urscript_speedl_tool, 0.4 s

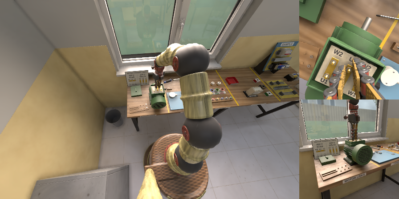R 75 747 597, 0 100 -1, 81 0 59, 14. Camera 950, 0 86 51, 100 0 0

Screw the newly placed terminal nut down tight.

speedl(in_tool([-0.001, -0.003, 0.001, 0.00, 0.00, 0.00]), a=5)
rq_move(228)
